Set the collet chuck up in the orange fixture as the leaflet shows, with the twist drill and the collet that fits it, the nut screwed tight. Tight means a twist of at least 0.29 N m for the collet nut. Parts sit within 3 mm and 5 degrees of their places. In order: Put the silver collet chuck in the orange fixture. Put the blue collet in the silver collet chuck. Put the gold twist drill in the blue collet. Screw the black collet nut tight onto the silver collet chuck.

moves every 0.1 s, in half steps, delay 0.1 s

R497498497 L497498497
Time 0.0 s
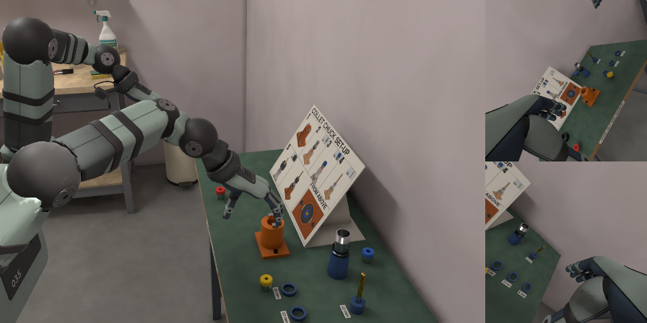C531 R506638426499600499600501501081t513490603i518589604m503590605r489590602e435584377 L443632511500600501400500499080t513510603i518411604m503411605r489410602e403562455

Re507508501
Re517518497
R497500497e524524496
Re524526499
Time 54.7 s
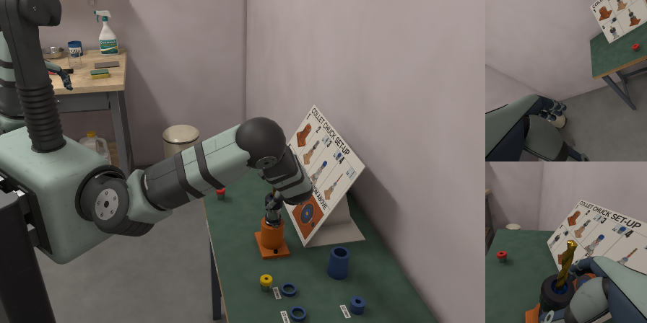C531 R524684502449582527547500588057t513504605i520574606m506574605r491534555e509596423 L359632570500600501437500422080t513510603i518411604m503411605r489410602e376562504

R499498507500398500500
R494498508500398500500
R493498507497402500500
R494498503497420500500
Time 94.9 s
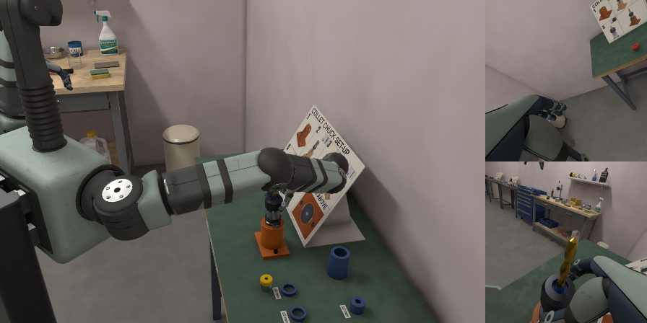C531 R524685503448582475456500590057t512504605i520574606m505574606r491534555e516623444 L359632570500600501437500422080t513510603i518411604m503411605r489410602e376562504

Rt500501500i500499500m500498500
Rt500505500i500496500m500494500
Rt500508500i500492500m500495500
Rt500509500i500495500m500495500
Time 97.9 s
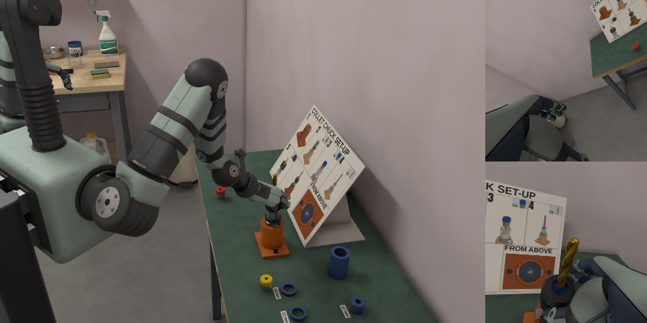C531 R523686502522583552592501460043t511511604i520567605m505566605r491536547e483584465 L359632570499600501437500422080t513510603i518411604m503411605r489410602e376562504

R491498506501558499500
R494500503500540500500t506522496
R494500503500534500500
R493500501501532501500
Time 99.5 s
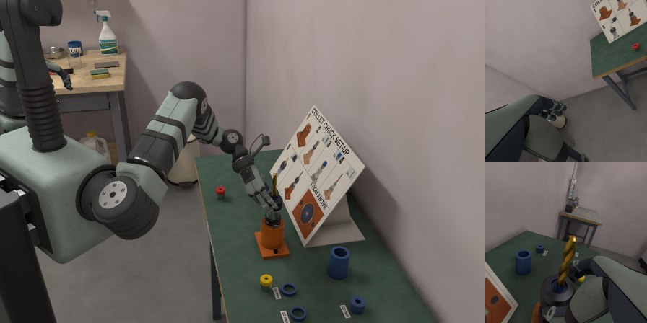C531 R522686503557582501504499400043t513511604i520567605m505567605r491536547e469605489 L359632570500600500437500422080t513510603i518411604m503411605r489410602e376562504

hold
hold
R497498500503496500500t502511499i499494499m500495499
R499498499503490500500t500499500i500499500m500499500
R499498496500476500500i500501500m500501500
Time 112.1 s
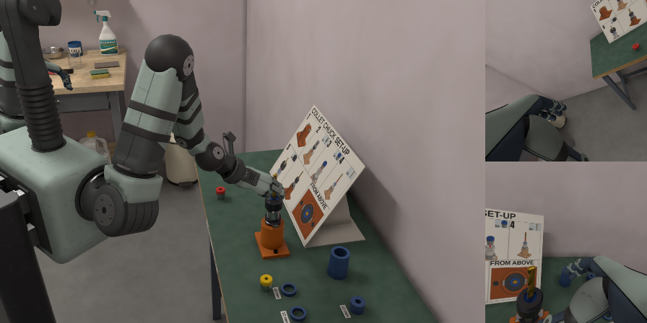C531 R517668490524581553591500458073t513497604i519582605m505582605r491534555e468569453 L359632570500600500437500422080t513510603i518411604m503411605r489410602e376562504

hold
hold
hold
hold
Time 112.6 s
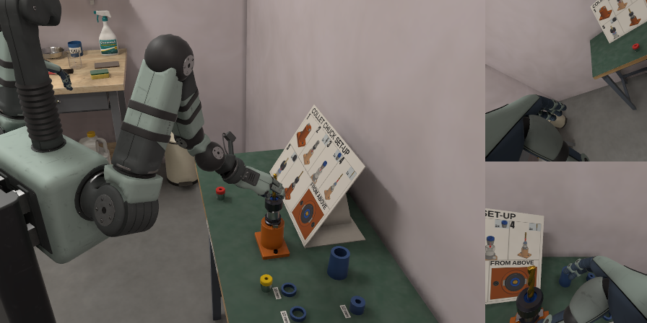C531 R517668490525581553591500458073t513497604i519582605m505582605r491534555e468569453 L358632570500600500437500422080t513510603i518411604m503411605r489410602e376562504

done
